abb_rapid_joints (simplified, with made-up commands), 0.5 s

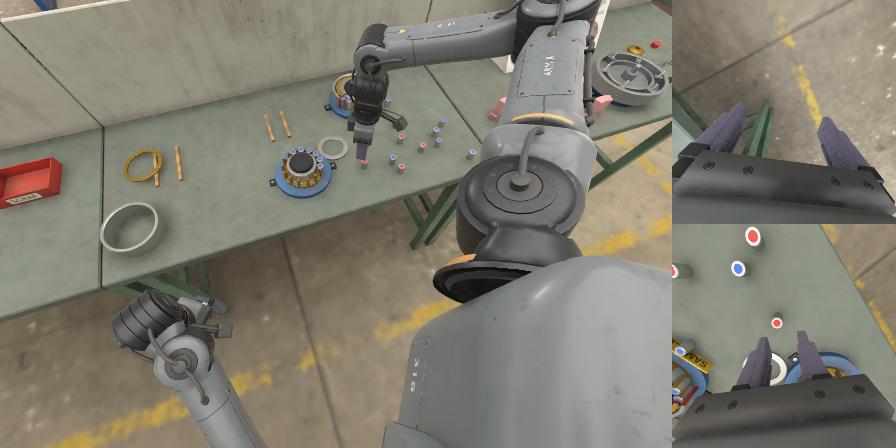R joints 70 103 -91 104 -69 -1 86, 261 -611 94, 0 0 -100, -7 100 0, 36. L joints 22 -10 -36 90 12 -115 26, 462 -35 85, 0 0 -100, 0 100 0, 94. Torso joints 446. Base. Head -73 64. Camera 178 -59 738, 12 -42 -90, -96 -29 0
T_ROB_R: MoveAbsJ [69.7,103.0,-91.1,103.8,-68.5,-0.7,86.5], v10, fine, tool0;
T_ROB_R: g_MoveTo 35.5;
T_ROB_L: MoveAbsJ [22.2,-10.4,-36.4,90.4,12.5,-114.8,26.0], v10, fine, tool0;
T_ROB_L: g_MoveTo 94.0;
Set_torso [446.5];
Set_base [0.0,0.0,0.0];
Set_head [-73.4,64.1];

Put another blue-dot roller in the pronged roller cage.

T_ROB_R: MoveAbsJ [67.0,113.1,-97.9,102.2,-59.6,2.5,84.7], v300, fine, tool0;
